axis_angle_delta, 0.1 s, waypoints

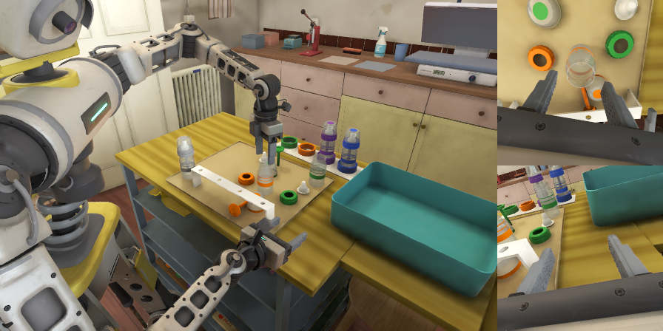R 463 58 61, 72 67 -19, 69 -73 0, 72. L 429 297 141, 0 0 -100, 41 -91 0, 60. Base. Camera 337 -503 603, 4 85 -53, 100 -6 -2

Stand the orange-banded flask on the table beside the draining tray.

right position: -0.1 0.0 0.1; rotation: 0.20 -0.62 0.76 0.4
left position: 0.0 0.0 -0.4; rotation: 0.47 -0.88 0.02 0.7
base: 0.0 0.0 0.0
